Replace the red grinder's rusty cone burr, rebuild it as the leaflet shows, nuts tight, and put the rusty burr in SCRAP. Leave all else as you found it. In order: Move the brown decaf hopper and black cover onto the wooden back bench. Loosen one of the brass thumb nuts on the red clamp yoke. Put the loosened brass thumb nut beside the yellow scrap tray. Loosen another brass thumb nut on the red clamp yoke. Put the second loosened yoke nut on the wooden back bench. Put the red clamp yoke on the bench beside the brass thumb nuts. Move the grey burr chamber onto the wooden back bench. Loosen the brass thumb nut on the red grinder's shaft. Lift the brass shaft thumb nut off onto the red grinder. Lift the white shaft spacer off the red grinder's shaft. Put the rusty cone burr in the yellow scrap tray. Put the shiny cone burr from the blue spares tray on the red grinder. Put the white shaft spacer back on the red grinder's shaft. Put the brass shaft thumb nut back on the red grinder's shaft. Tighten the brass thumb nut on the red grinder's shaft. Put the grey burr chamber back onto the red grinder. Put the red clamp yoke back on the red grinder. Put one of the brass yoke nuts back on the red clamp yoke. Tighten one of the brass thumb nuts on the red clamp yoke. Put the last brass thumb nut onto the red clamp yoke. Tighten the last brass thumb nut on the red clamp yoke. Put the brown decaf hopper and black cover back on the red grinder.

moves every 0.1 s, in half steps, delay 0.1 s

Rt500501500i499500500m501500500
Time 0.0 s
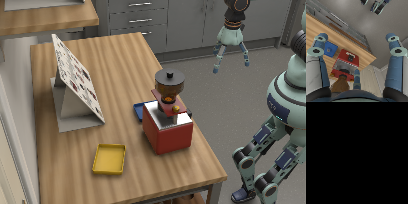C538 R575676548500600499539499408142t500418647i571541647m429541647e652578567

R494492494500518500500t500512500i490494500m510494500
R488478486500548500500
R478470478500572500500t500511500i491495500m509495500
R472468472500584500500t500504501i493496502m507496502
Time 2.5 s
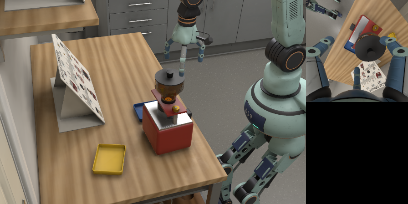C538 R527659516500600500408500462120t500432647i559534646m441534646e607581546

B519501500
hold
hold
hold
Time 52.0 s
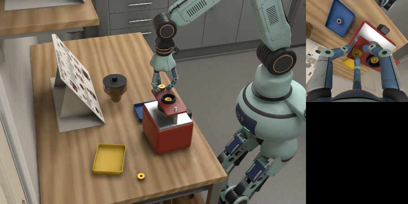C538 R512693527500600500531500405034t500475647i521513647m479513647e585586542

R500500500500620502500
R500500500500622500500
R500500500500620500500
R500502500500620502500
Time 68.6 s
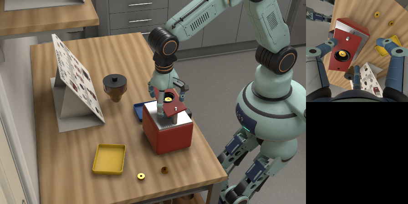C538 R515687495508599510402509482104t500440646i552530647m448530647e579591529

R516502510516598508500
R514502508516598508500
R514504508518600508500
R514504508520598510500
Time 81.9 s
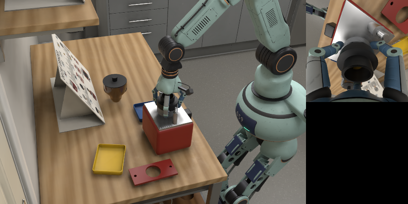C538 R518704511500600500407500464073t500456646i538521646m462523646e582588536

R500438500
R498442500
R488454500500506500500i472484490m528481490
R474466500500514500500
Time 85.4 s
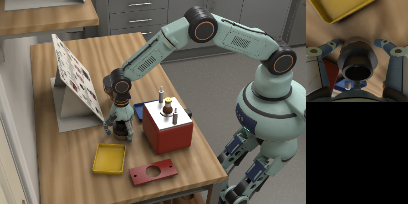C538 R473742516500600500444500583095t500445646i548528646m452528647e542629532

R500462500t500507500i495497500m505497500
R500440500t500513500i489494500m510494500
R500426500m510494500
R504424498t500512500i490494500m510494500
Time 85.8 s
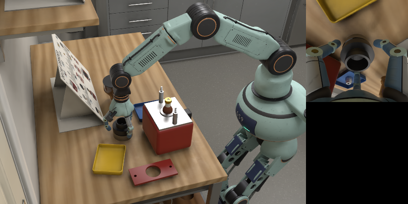C538 R473735516500600500444500583085t500450646i544525646m456526647e544625532

R512424494500502500500t500511500i490494500m498501500
R524416490500510500500t500511500i490494500m496502500
R536408488500524500500t500512500i490494500
R548410488500548500500t500504500i496498500m502499500
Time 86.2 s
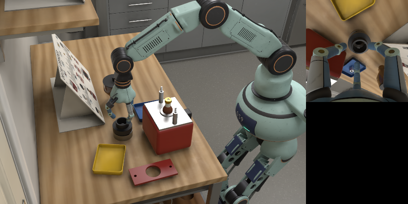C538 R476717514499600500447500585063t500465647i532518647m460523647e551615533

R554414490500572500500t500505498i493496497m513492498
R564422494500582498500t500503500i496498500m504498500
R574430495500584498500m510494500
R584442497500584500500t500502501m510495500
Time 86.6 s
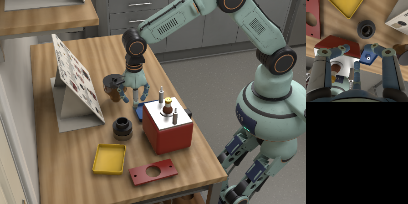C538 R488699512499600500491500600047t500472645i524514645m466519646e564601534

R590456497500584500500m510494500
R592470495498582498500t500505499i494496498m505497499
R586482495498576498500t500514495i482490492m513492494
R570494495500560498500t500503499i496498499m504498499
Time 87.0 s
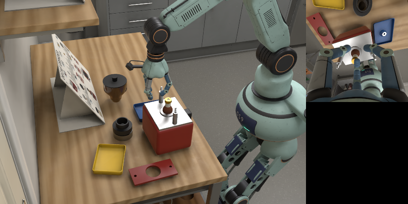C538 R507689512499600500551501586038t500475646i523513646m475515646e581588537

R548502496500542498500t500495501i504503502m501499501
R524504496500522498500t500491503
R508502498
Ri503501501m499501501
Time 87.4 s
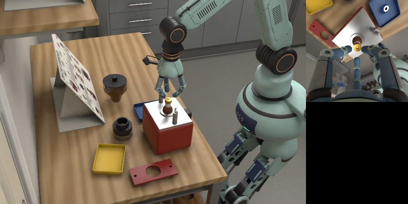C538 R518689511500600500576500565032t500476646i520512646m479512646e589584539

R500498500500500500500
hold
R500504500
R500520502
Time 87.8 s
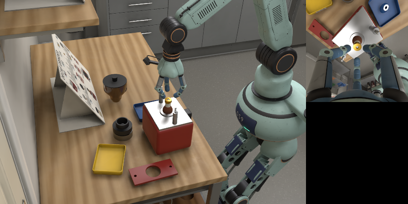C538 R518688511500600500576500564036t500474646i522513647m477513647e589584539

R500536502t500505500i496497500m504497500
R500540500
R500532500i495497500m504497500
R500516500t500505500i495498500m505498500
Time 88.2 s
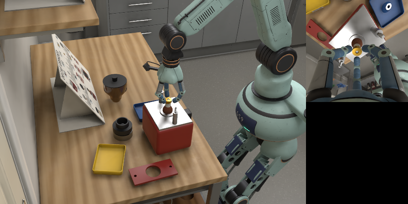C538 R518695511500600500576500564028t500478646i519511647m480511647e587586538

Rt500505500i495498500m505498500
Ri498499500m505498500
Rt500501499i498499499m502499499
R500502500500492500500t500505497i492496496m507496496
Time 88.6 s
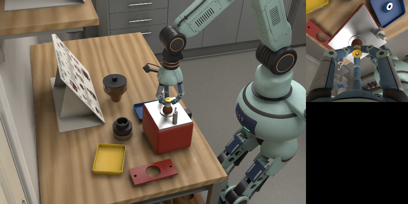C538 R518697511500600500576500564022t500481647i517510647m483510647e586586537

R500502500500450500500t500509495i487493493m511493493
R500500500500406500500i487492493m512493494
R500500500502384498500t500508497i490493495m510495495
R500500500502380498500i489492494m512495494
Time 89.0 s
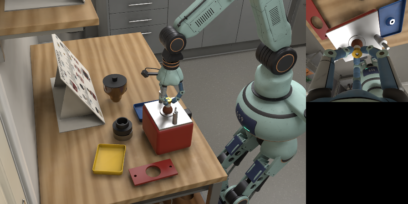C538 R518697511500600500539500592020t500482646i515510646m484508646e586586537

R500498500500380500500t500510496i487491493m513494493
R500498500500380500500m514493493
R500500500500380498500
R500500500500380498500
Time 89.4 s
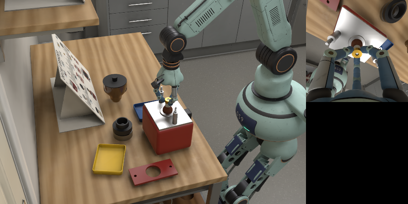C538 R518697511500600500452499588020t500482646i516509646m484509646e586586537

R500498500500380498500
R500498500500380500500
R500500500500380500500
R500500500502380500500
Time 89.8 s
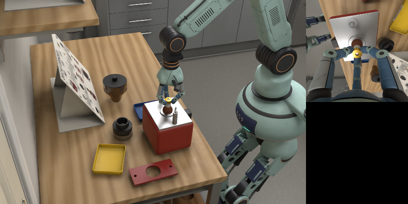C538 R518697511500600500401500517020t500482646i516509646m484509646e586586537

R500500500502380498500
R500498500500380498500
R500498500500380498500
R500500500500380500500
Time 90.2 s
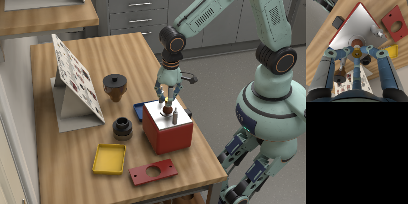C538 R518697511500600500425500434020t500482646i516509646m484509646e586586537

R500500500502380500500
R500498500502380500500
R500500500500378498500
R500500500500378498500
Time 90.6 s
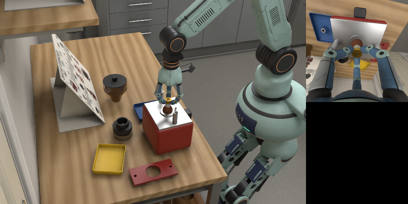C538 R518697511500600500506500400020t500482646i516509646m484509646e586586537

R500498500500380500500
R500498500500380500500t500508497i490493495m511495495
R500500500500380500500t500503499i497498499m504498499
R500500500502396500500t500499500i501501500m499501500
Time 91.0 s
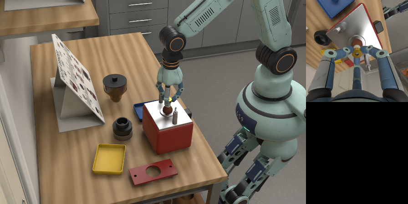C538 R518696511500600500582500443020t500482646i516509646m484509646e586586537

R500500500500480500500t500497500i503502500m497502500
R500500500500570500500t500495500i504502500m496503500
R500500500500612500500t500494500i505503500m495503500
R500500500500620502500t500496500i504502500m497502500
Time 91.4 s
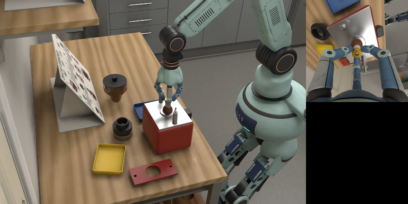C538 R518696511500600500579500438028t500478647i519511647m481511647e586586537

R500500500500620502500i502501500
R500500500500620500500
R500500500498620500500
R500500500500620502500
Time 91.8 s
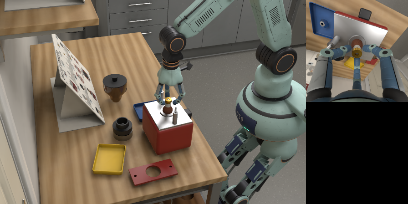C538 R518696511500600500501500400034t500475647i522513647m479512647e586586537

R500500500500620502500
R500500500500620500500
R500500500498620500500
R500500500498620502500
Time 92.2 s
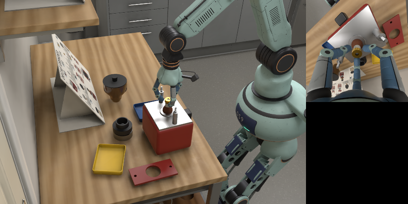C538 R518696511500600501422501437034t500475647i522513647m479512647e586586537

R500500500500620502500
R500500500500620500500
R500500500500620500500
R500500500500620502500
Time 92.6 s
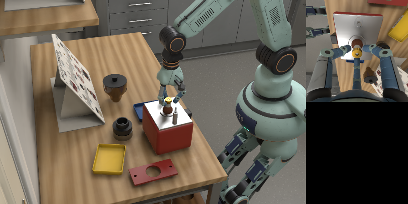C538 R518696511500600500402500521034t500475647i522513647m479512647e586586537

R500500500498620502500
R500500500498620502500
R500500500500620500500
R500500500500620500500
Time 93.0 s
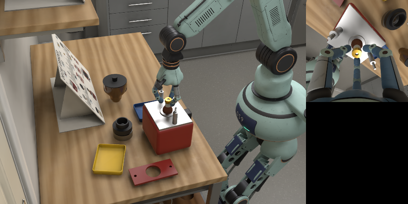C538 R518696511500600500457500590034t500475647i522513647m479512647e586586537

R500500500500618502500
R500500500500618502500t500505500i496497500m504498500
R500500500500620502500
R500500500500612500500t500505500i495497500m504498500
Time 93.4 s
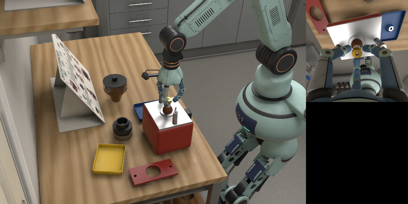C538 R518696511500600500543500591030t500477647i520512647m480512647e586586537

R500500500500570500500t500505500i495497500m504497500
R500500500500526500500t500505500i495498500m504497500
Rt500500499i499500500m502499500
Rt500504498i494497497m505497497
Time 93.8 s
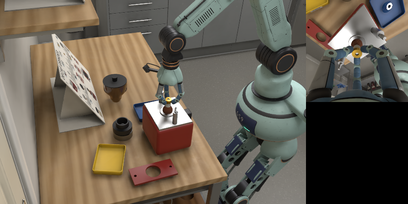C538 R518696511500600500577500564022t500481647i517509648m483510647e586586537

R500500500500490500500t500508496i489494494m510494494
R500500500500450500500t500512495i485492492m513492492
R500500500500406500500
R500498500500384500500
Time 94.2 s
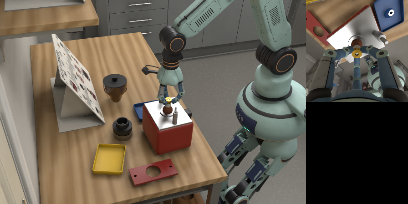C538 R518697511500600500558500581020t500482646i515509646m484509646e586586537

R500498500500378500500
R500498500500380498500i487491493
R500498500500380498500
R500500500500380500500
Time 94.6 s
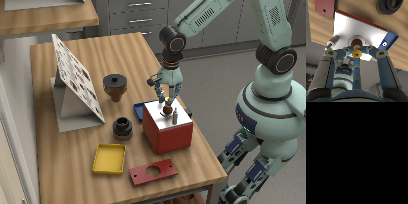C538 R518696511500600500473500596020t500482646i515509646m484509646e586586537

R502498500500378500500
R502498500502378498500
R500500500502378498500
R500498500500380498500
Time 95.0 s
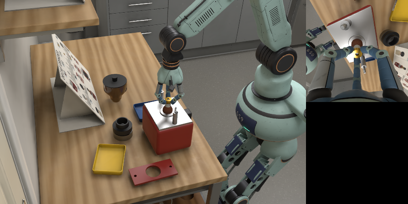C538 R518696511500600501408500538020t500482646i515509647m484509646e586586537

R500498500500380500500
R500500500500380500500
R500498500500380498500m513494493
R500498500502380498500
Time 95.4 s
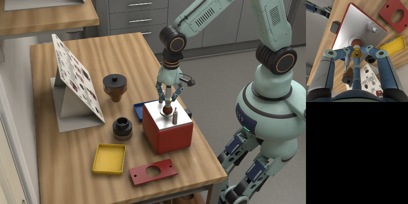C538 R518696511500600500412500452020t500482646i515509647m484509646e586586537

R500498500502380500500
R500498500500380500500
R500498500500380498500
R500498500500380498500
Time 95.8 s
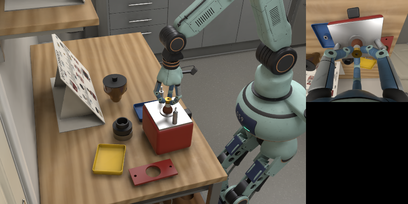C538 R518696511500600500483500401020t500482646i515509647m484509646e586586537

R500498500500380500500
R500498500500380500500
R500498500500378500500t500508497i490493495m510495496
R500498500500380500500t500503499i497498499m503498499
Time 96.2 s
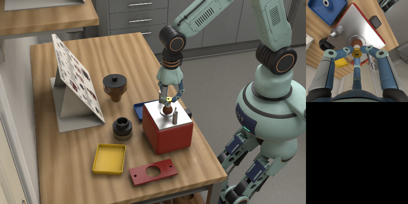C538 R518696511500600500567500426020t500482646i516509647m484509646e586586537

R500498500500396500500t500499500i501501500m499501500
R500500500500480500500t500497500i503502500m497502500
R500500500500570500500t500495499i504502499m496503499
R500500500500612502500t500494500i506503500m495503500
